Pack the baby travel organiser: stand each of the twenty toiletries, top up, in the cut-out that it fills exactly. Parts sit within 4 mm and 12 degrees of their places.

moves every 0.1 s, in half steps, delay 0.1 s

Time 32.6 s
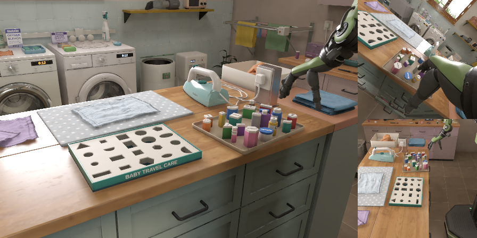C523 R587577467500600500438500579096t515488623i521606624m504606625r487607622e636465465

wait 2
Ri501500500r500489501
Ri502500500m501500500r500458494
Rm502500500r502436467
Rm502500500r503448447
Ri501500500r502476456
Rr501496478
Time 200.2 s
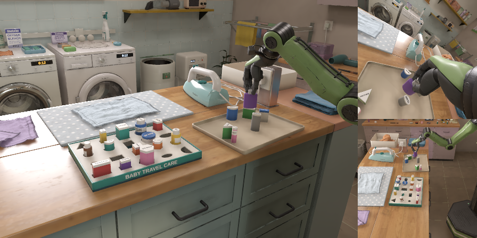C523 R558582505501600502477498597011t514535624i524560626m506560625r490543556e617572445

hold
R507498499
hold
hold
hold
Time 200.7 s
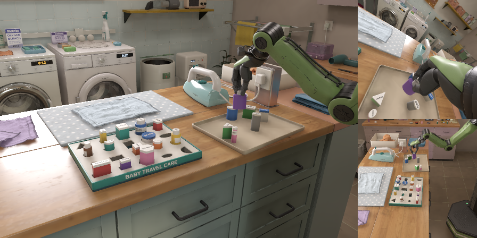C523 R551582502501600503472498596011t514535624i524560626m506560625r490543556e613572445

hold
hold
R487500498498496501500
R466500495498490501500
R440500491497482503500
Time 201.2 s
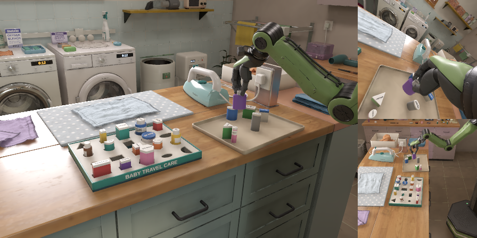C523 R550582502501600502471498596011t514535624i524560626m506560625r490543556e612572445

R418498484494476502500
R401498477495472504500
R393498471497468505500
R392500464498468504500
R391500459500468506500t502510497i499494498
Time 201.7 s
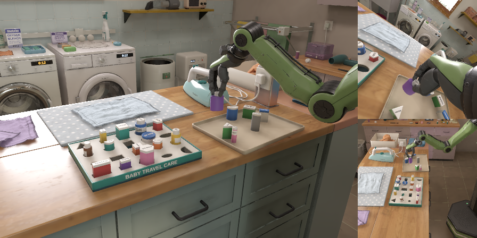C523 R529582498499600499451501587011t514535624i524560626m506560625r490543556e596569441

R394500454500468506500t502511497m500496498
R396500450502468506500i498493498
R399508444502468506500
R406518443502470506500
R430542455504478505500
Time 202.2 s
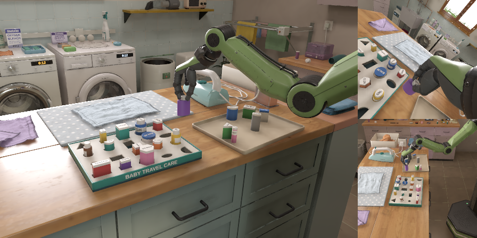C523 R498583484495600498426498567010t514535624i524560626m507560625r490543556e576562431

R457562471503486503500
R483558486
R496538495
R500520500501500502500t502509497i499494498m499497499
R500510500t502508497i499495498m500498499
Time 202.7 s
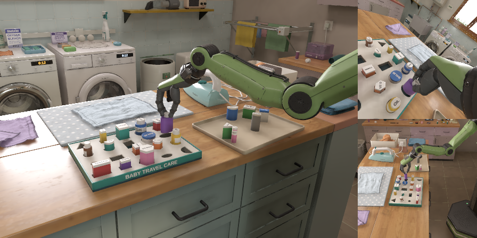C523 R490595479493600498420496560010t514535624i524560626m507560625r490543556e575563428

Rt502508498
hold
hold
hold
R502502499500502503500
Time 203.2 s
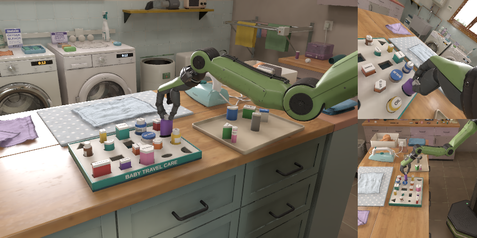C523 R490596479493600499420495560011t514535624i524560625m507561625r490543556e575563428

R503504497
R502506499500502503500
R500508500
R500512500
R500512500
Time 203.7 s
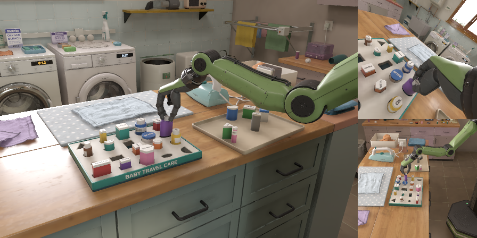C523 R490597479491600499421493561011t514535624i524560625m507561625r490543556e576564427

R500510500
R500510500
R500510500
R502510499
R502510499
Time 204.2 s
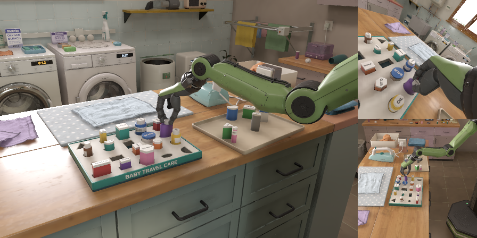C523 R490600479491600499421494561011t514535624i524560625m507561625r490543556e576565427

R499510498
hold
hold
hold
Rt500506498i500496499m500499500
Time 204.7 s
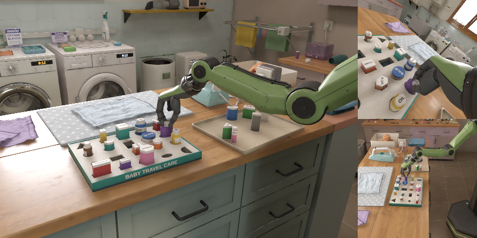C523 R490602479491600499421493561011t514535624i524561625m507561625r490543556e576565427

R500500500t500502500i500499500
Rt500499500i500501500m500501500
R500496500t500498500i499502500m500502500
R501488502t500497500i499503500m500504500
R507478505500502500500t500496500i500504500m500504500
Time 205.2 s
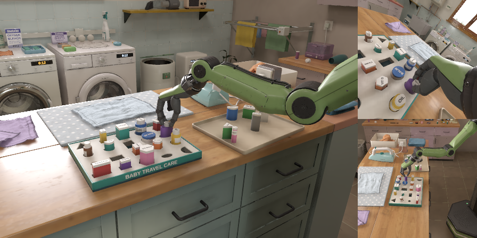C523 R491601479491600499421494561014t514533624i524562626m507562625r490543556e576565427

R527474522496512498500m500502500
R554480541493522495500t501496500i500503500m500501500r500499502
R577488555492530494500t501494500i500504500m500504500r500498506
R590494562491534492500r500497507
R596498562492536491500r500498506
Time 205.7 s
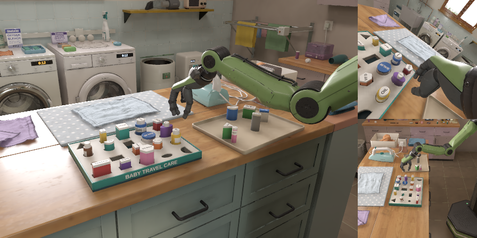C523 R503597488494600495432499574026t515527624i524568626m507567625r490542560e581566431

R598498561493536492500r500499504
R598500558495538494500r500500503
R599500557496538493500
R602500554496538493500
R603500552499538493500
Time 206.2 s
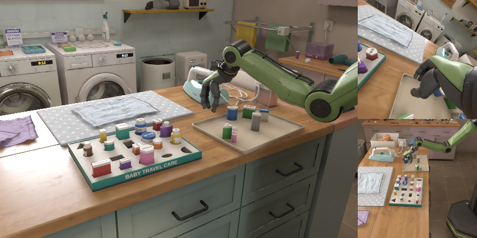C523 R531597504498600491465507593030t515525624i524569626m507569625r490540566e598569442

R604500550500538494500
R601498547503538495500
R602498544503538495500
R602500542505538496500
R603500540506540495500
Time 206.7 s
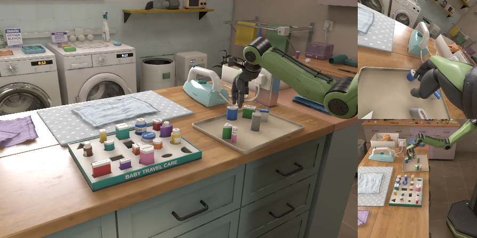C523 R555597515499600493496507600030t515525624i524569626m507569625r490540566e611569448

R601502537507538496500
R593506531509534498500
R579514524509528498500
R550520515504518499500
R521524506
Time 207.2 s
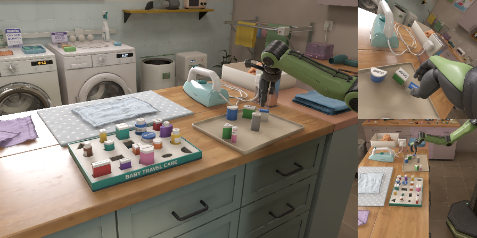C523 R579599524500600500526499596030t515525624i524569626m507569625r490540566e627567453

R504518502
R500510500500500500500
hold
hold
hold
R500512497500498500500
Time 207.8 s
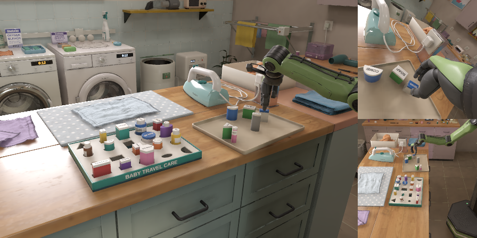C523 R580602524500600500528500596030t515525624i524569626m507569625r490540566e629568452

R500522497
R500524497500498500500
R500518500t500505500i500495500m500496500
R500512500i500494500m500495500
R500506500500500500500t500505500i500494500
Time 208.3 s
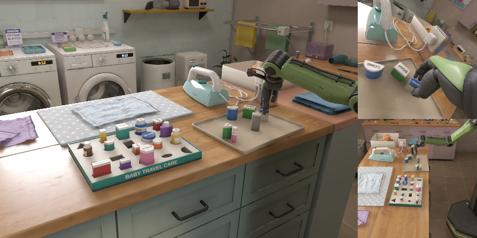C523 R580606524500600500526500596028t515525624i524569626m507569625r490540566e629569451

R499504498t500505500i500493500m500495500
Ri500494500m500495500
Rt500499500i500499499m500498500
Rt501505498i499497498
R500502500500500500500t501510497i499495498m499498498r500500498
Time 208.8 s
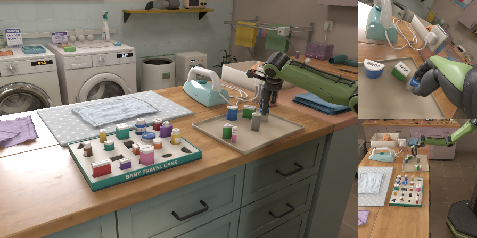C523 R580607524499600500526500596018t515529625i524562626m507562626r490540566e629569451

Rt501514496i499494498m499496498r500500497
R500498500t501512497i499493498
R502488499r500500497
R500470500502500499500m500495498r500500497
R499444498503502497500
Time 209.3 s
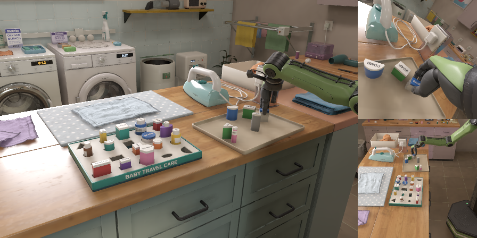C523 R580607524500600500526500596017t514531624i524562625m506563625r490540563e629569451

R496422498503502497500r500500497
R484416487500500497500
R473426478497496500500
R469456474497496503500t502511497r500501498
R473484475497496503500
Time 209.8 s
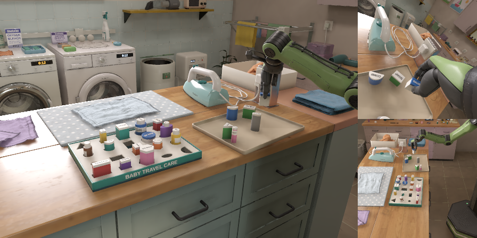C523 R577589522501600501526499597017t514531624i524562625m506563625r490540559e627565454

R484500485497496503500
R493500495r500501499
hold
hold
Rr500501499
B501500506
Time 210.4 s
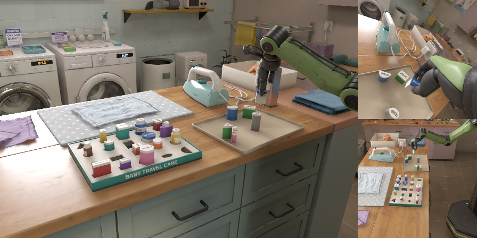C523 R573587518500600499524501597017t515530624i524562625m506563625r490542557e624566454

B502500516
B503500530
R496502498 B505500541
R496500498 B506500552
B507500560
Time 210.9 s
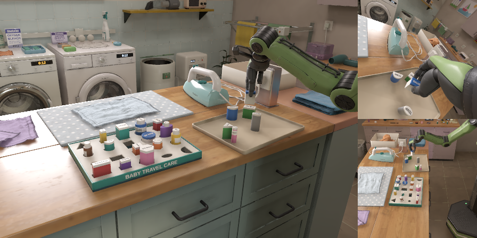C523 R560587515499600499517501599017t515531624i524562625m506563625r490543556e615566454

B508501568
B509501574
R499500498 B509501578
B510501580
B510501580
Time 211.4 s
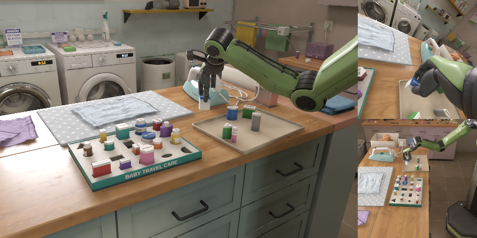C523 R516587497500600499491501600017t515531624i524562625m506563625r490543556e585566452

R499498498 B510501579
B509501576
B508501570
B507501563
B506501554
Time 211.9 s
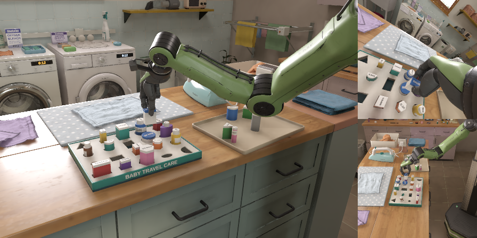C523 R471587461500600499461501592017t515531624i524562625m506563625r490543556e548566438

B505500545
R502500502 B504500534
B503500523
B502500511
hold
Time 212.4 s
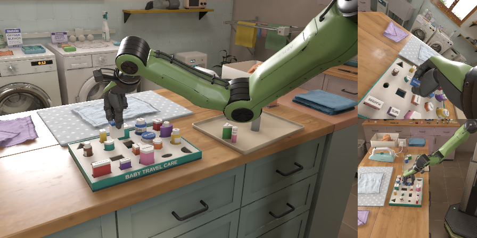C523 R456587442500600499450501587017t515531624i524562625m506563625r490543556e537566431

hold
R504510498 B500500500
R508526496498502502500
R506548498
R502560500498500502500
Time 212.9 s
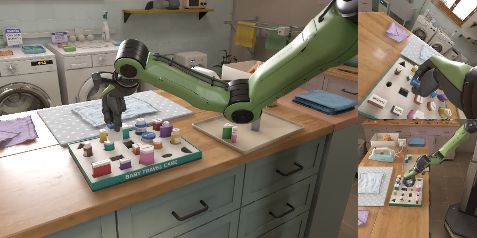C523 R456591441499600499450501587017t515531624i524562625m506563625r490543556e539568430

R502552500498498500500
R500534500
R500518498498500500500
R500508498
R500502500
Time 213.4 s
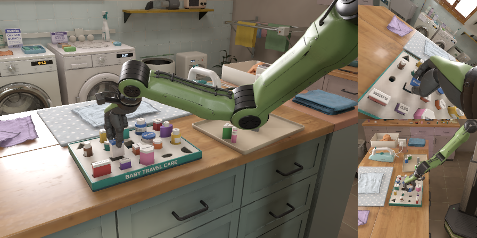C523 R456601441500600497450503586017t515531624i524562625m506563625r490543556e541570430

hold
R500500500
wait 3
R498502500500500502500
R498506500
R500510500
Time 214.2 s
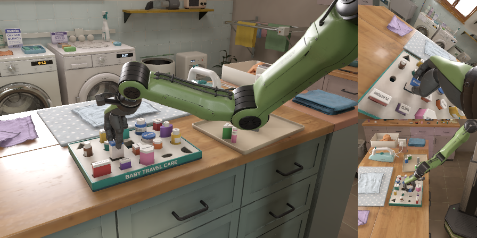C523 R456601441499600497450502586017t515531624i524562625m506563625r490543556e542570429

R502510498
R500510498
R500510500500500500500
R500512500
R500512500500500500500
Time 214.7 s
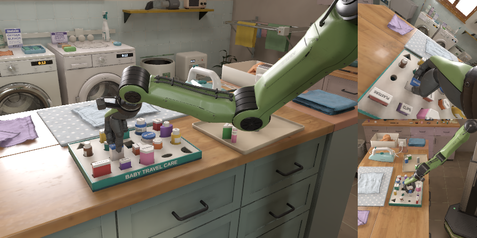C523 R456604441499600496450503586017t515531624i524562625m506563625r490543556e542571429

R500510500
R500510498500500500500
R500510498
hold
R500500500500500500500
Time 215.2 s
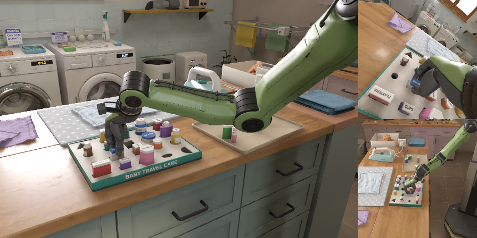C523 R456607441499600495449503586017t515530624i524562625m506563625r490543556e543571429

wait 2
Rt501506498i499497499m500498499
Rt499500500i500499500m500499500
Rt500498500i500502500m500502500
Rt500497500i500503500m500503500
Rt500497500i500504500m500504500
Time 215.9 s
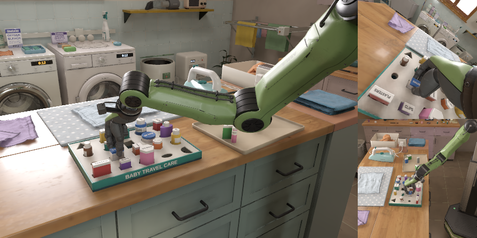C523 R456607441499600495449503586020t514528624i524563625m506564625r490543556e543571429

Ri500504500
Ri500504500m500502500r500498504
Rm500502500r500499505
Rt501499500r500500506
Rr500499506
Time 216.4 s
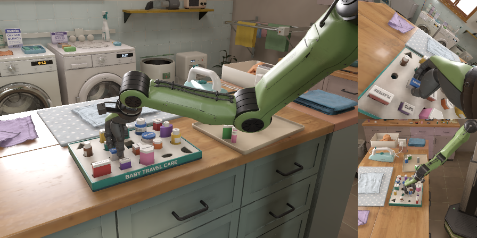C523 R456607441499600495449503586027t514526624i524568625m506568625r490542560e543571429

hold
Rr500498504
hold
R500498500r500500501
R500488500e500488500
R500474500e500474500
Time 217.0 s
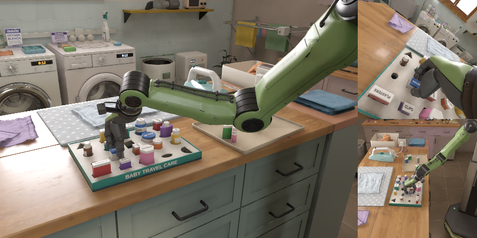C523 R456607441499600495449503586028t515525624i524569625m506568625r490540566e543571429

R500462500e500462500
R502452500e500458502
R502446500e498454502
R500448500e498454500
R500454500e500456500
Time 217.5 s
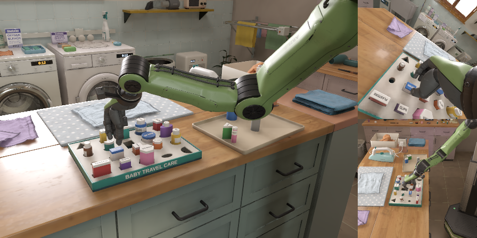C523 R456596441499600496450503586028t515525624i524569625m506568625r490540566e543562429

R500454500e500456500
R500454500e500456500
R500456500e500456500
R502456500e500456500
R502454500e500456500
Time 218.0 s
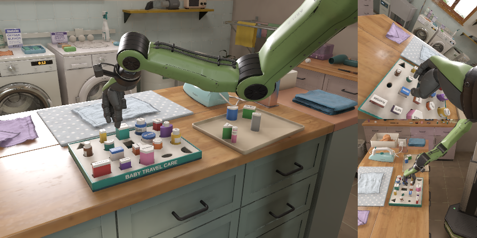C523 R456583441499600496450503586028t515525624i524569625m506568625r490540566e543547429

R500452500e500456500
R500454500e500456500
R500456500e500456500
R500462500e502458498
R500472500e502462498
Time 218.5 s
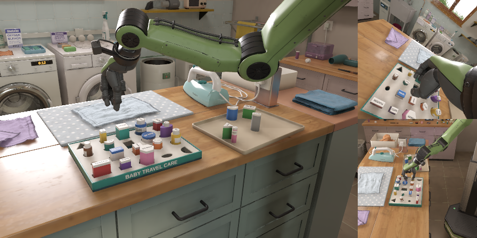C523 R456572441499600496450503586028t515525624i524569625m506568625r490540566e543537429

R500484498e502478498
hold
R500500500
hold
hold
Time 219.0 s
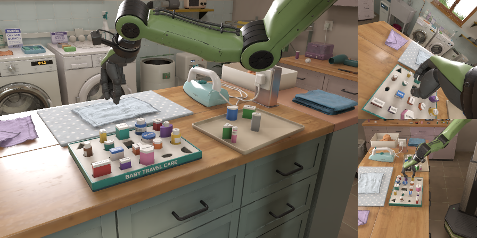C523 R456568441499600495449503586028t515525624i524569625m506568625r490540566e543533429

hold
B499500496
B495500484
B490500467
R506498502 B485501452
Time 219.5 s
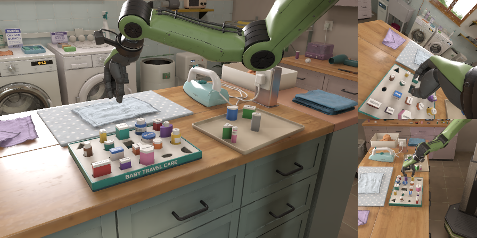C523 R459568445499600496452503588028t515525624i524569625m506568625r490540566e545532430

R508498504 B482501440
B479501432
R502498500 B478501428
B477501427
B479501432
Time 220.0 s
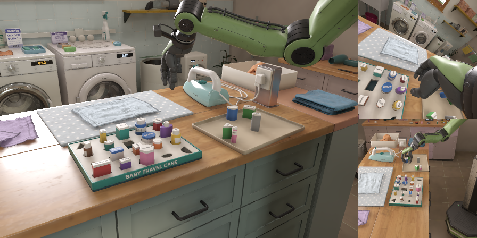C523 R501568481498600496476503597028t515525624i524569625m506568625r490540566e581532444

R500498498500500500500 B481501439
B485501450
B489501464
R495500498 B494500481
hold
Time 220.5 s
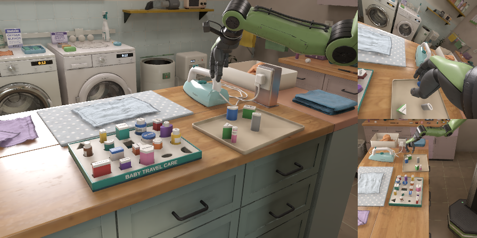C523 R531568497497600496492503600028t515525624i524569625m506568625r490540566e602532447

R495500498
hold
R500500500
hold
hold
